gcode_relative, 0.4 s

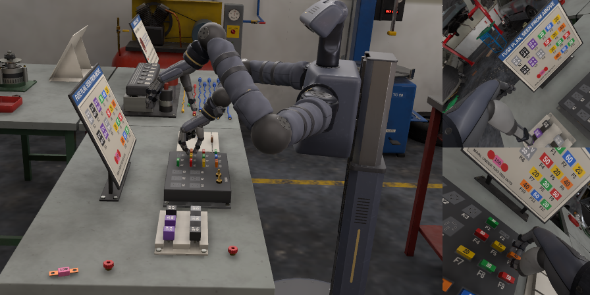R 491 -28 872, 0 -1 -100, 97 23 -1, 9, tips 15 35 124, 24 58 125, 6 58 125, -10 43 56, -22 41 51. L 462 355 1146, 0 0 -100, -100 0 0, 96, tips 15 12 123, 21 -106 124, 4 -106 125, -13 -107 122, -28 -104 102. Base. Camera 103 1726 1554, 15 -93 -35, -98 -17 5

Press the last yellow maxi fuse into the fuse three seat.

T1 G91 G1 X19.0 Y-53.8 Z23.6 A0.0 B0.0 C0.0 S21.4
T1 M100 (thumb) 0.0 -4.7 0.5
T1 M100 (index) 0.0 5.8 0.6
T1 M100 (middle) 0.1 4.9 0.6
T1 M100 (ring) 0.2 -2.6 6.2
T1 M100 (little) 0.5 -2.7 4.6
